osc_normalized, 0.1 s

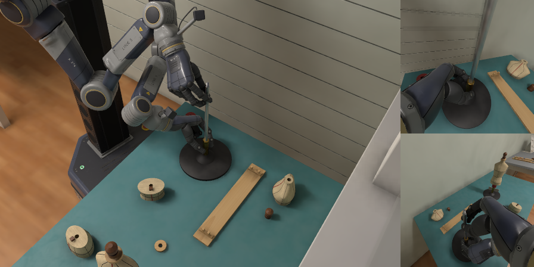R 509 22 270, 46 38 -81, 64 -77 0, 4, tips 14 36 124, 24 54 126, 6 55 125, -10 43 56, -22 42 51. L 509 24 63, 66 10 -74, 14 -99 0, 14, tips 15 -32 125, 24 -61 125, 6 -62 125, -10 -40 66, -21 -39 59. Base. Camera 1035 -482 989, -47 44 -77, 67 74 1

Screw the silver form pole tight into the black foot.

[-0.002, -0.002, 0.001, 0.000, 0.000, 0.000, 0.80, -0.001, -0.008, 0.001, 0.000, 0.010, 0.000, 0.000, 0.008, 0.000, 0.000, 0.000, 0.000, 0.000, 0.000, 0.000, -0.001, 0.000, -0.002, 0.000, 0.000, 0.000, 1.00, 0.001, 0.007, -0.004, 0.000, 0.000, 0.000, 0.000, 0.000, 0.000, 0.000, 0.000, 0.000, 0.000, 0.000, 0.000, 0.000, 0.000, 0.000]
